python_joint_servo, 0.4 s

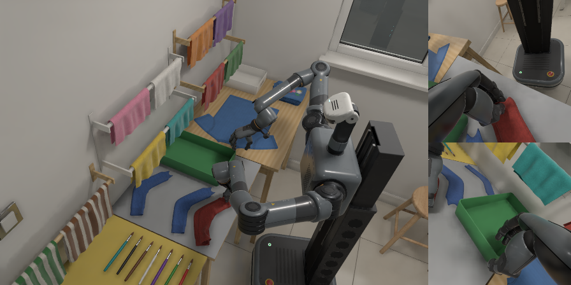R joints 56 117 -60 142 -107 46 -125, 401 -241 132, 0 0 -100, 100 5 0, 40, tips 17 19 123, 26 75 124, 6 75 124, -15 75 121. L joints 85 47 -91 114 106 -60 -59, 435 13 26, 20 20 -96, 68 68 28, 0, tips 18 -45 120, 25 -59 124, 6 -59 124, -13 -55 121. Torso joints 553. Base. Camera 465 1039 1346, 4 -73 -68, -99 -12 7
right.servo_j([0.978, 2.046, -1.042, 2.484, -1.871, 0.798, -2.187])
right.gripper.move(0.040)
right.move_thumb(0.017, 0.019, 0.123)
right.move_index(0.026, 0.075, 0.124)
right.move_middle(0.006, 0.075, 0.124)
right.move_ring(-0.015, 0.075, 0.121)
left.servo_j([1.490, 0.826, -1.582, 1.985, 1.846, -1.050, -1.038])
left.gripper.move(0.000)
left.move_thumb(0.018, -0.045, 0.120)
left.move_index(0.025, -0.059, 0.124)
left.move_middle(0.006, -0.059, 0.124)
left.move_ring(-0.013, -0.055, 0.121)
torso.move(0.553)
base.move(0.000, 0.000, 0.000)

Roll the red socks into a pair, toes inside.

right.servo_j([0.978, 2.044, -1.041, 2.483, -1.872, 0.800, -2.186])
right.move_middle(0.006, 0.074, 0.124)
left.servo_j([1.406, 0.877, -1.476, 1.910, 2.032, -1.092, -1.232])
left.move_thumb(0.021, -0.066, 0.110)
left.move_index(0.023, -0.041, 0.116)
left.move_middle(0.006, -0.050, 0.121)
left.move_ring(-0.013, -0.054, 0.121)
